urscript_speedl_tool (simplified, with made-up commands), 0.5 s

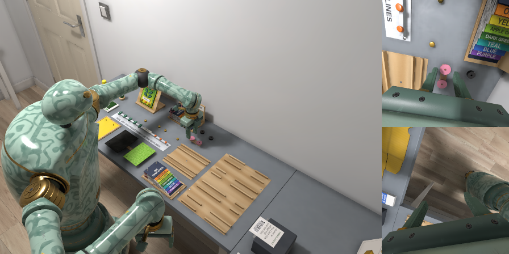R -111 938 491, 0 100 -1, -100 0 2, 88. L 7 1054 1122, 0 100 1, 68 -1 74, 38. Base. Camera 1096, 0 67 74, 100 0 0

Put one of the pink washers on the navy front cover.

right: speedl(in_tool([0.000, 0.000, 0.000, 0.00, 0.00, 0.00]), a=5)
right: rq_move(52)
left: speedl(in_tool([-0.001, 0.000, 0.041, 0.00, 0.00, 0.00]), a=5)
left: rq_move(168)
set_base([0.000, 0.000, 0.000])
